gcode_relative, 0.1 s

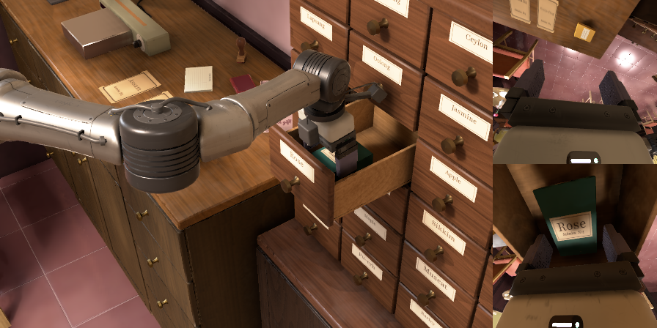R 512 -573 315, 12 -2 -99, -17 -99 0, 86. L 621 24 517, 0 0 -100, 0 -100 0, 94. Base. Camera -182 -1203 1079, 48 60 -64, 75 -66 -6

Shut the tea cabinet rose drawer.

T1 G91 G1 X-3.0 Y0.3 Z21.4 A0.0 B-1.2 C0.0 S86.0
